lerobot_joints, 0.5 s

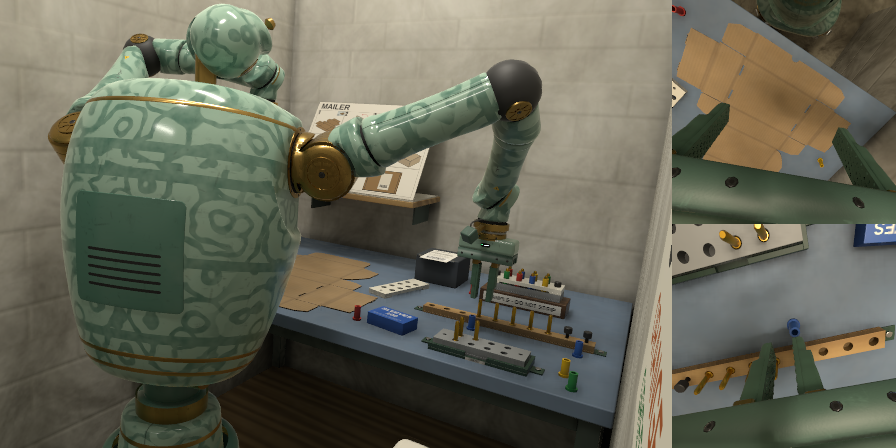R joints 25 120 -50 117 123 -57 36, 298 -533 882, -1 1 -100, 31 95 1, 20. L joints 141 11 -96 108 157 -97 121, 349 -15 1093, 0 0 -100, 0 100 0, 110. Torso joints 256. Base. Camera -804 -456 1203, 96 21 -18, 23 -97 7
{"right_j1.pos": 24.7, "right_j2.pos": 120.5, "right_j3.pos": -49.8, "right_j4.pos": 117.1, "right_j5.pos": 123.1, "right_j6.pos": -57.4, "right_j7.pos": 36.2, "right_grip.pos": 18, "left_j1.pos": 140.6, "left_j2.pos": 10.9, "left_j3.pos": -96.5, "left_j4.pos": 107.9, "left_j5.pos": 157.0, "left_j6.pos": -96.9, "left_j7.pos": 121.1, "left_grip.pos": 100, "t1.pos": 256.5, "forward.pos": 0.0, "left.pos": 0.0, "turn_left.pos": 0.0}

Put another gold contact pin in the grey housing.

{"right_j1.pos": 18.3, "right_j2.pos": 112.0, "right_j3.pos": -36.2, "right_j4.pos": 109.0, "right_j5.pos": 123.4, "right_j6.pos": -67.4, "right_j7.pos": 42.3, "right_grip.pos": 18, "left_j1.pos": 140.3, "left_j2.pos": 10.9, "left_j3.pos": -96.6, "left_j4.pos": 107.9, "left_j5.pos": 156.8, "left_j6.pos": -96.8, "left_j7.pos": 121.0, "left_grip.pos": 100, "t1.pos": 258.0, "forward.pos": 0.0, "left.pos": 0.0, "turn_left.pos": 0.0}
